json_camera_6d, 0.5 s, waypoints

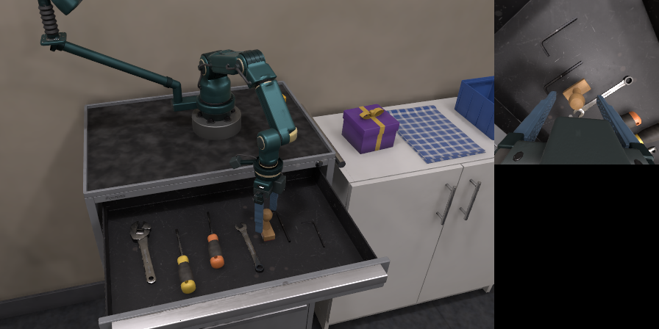R 49 132 1200, 0 80 60, -42 54 -73, 80. Camera 882, 0 -80 -60
{"arm": {"position": [0.049, 0.132, 1.200], "rotation": [0.906, 0.255, -0.337, -0.423, 0.543, -0.726], "gripper": 0.080}}

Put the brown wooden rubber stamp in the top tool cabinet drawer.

{"arm": {"position": [0.049, 0.053, 1.141], "rotation": [0.906, 0.256, -0.337, -0.423, 0.542, -0.726], "gripper": 0.080}}
